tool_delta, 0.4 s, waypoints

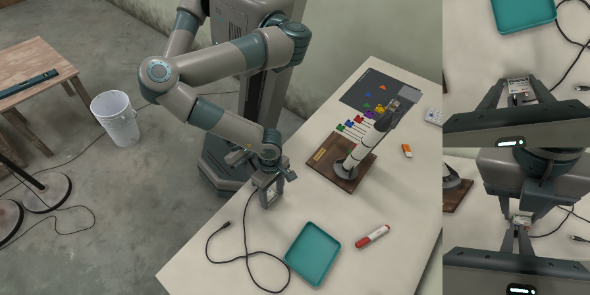R 153 787 386, 53 62 -58, -73 0 -68, 12. L 180 795 343, 18 96 -19, -73 0 -68, 72. Camera 1612, 0 82 57, 100 0 0

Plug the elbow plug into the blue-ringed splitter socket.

R509499508501500500488 L490499499500499500490
